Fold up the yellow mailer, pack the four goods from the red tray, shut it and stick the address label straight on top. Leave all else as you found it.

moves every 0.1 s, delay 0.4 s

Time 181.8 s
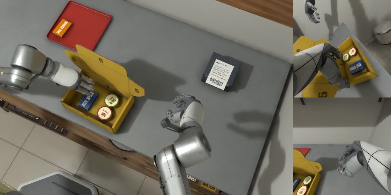C568 R519743340455582536563500578022t515532634i525570636m506570635r489570631e519681215 L431780374509598519405503531091t510503633i525395635m507396635r489395631e323766379

L474496510496483501500
L474497510497483501500
L474497510497483501500
L475497512497483501500
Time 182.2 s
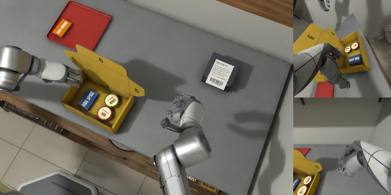C568 R519743340455582536563500578022t515532634i525570636m506570635r489570631e519681215 L419779378504599516400504506091t510503633i525395635m507396635r489395631e315769375

L478498516497483501500
L483500526498483501500
L488503537499483500500
L495506545499485500500
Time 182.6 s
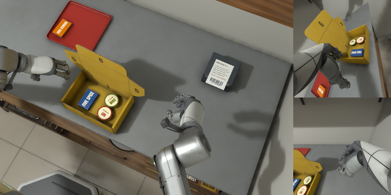C568 R519743340456582536563500578022t515532634i525570636m506570635r489570631e519681215 L408777383500599511402502479091t510503633i525395635m507396635r489395631e307771373

L501508549500486500500
L504508551501487499500
L505508552501487499500
L505508552501487499500
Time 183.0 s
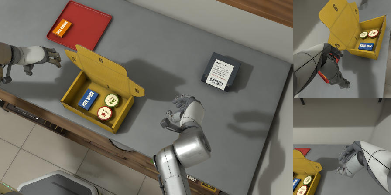C568 R519743340456582536563500578022t515532634i525570636m506570635r489570631e519681215 L401778394497600507411501455091t510503633i525395635m507396635r489395631e303771372

L505507552501487499500
L505507551502488500500
L506508551502488499500
L505508551502487499500
